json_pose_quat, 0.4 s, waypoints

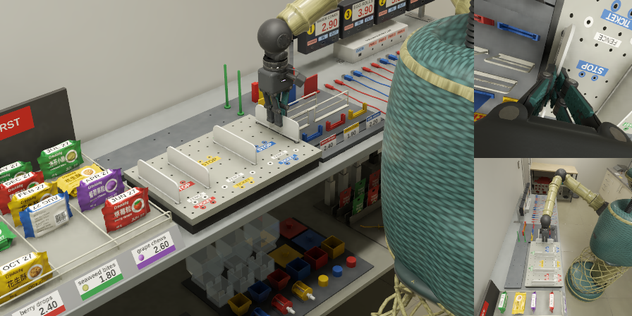R 626 -60 46, 0 -1 -100, 4 100 -1, 3. Camera -571 1155 975, 64 -57 -52, -68 -73 -4
{"arm": {"position": [0.626, -0.060, 0.046], "rotation": [0.002, -0.020, -1.000, 0.004], "gripper": 0.003}}

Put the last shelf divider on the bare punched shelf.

{"arm": {"position": [0.626, -0.060, 0.040], "gripper": 0.000}}
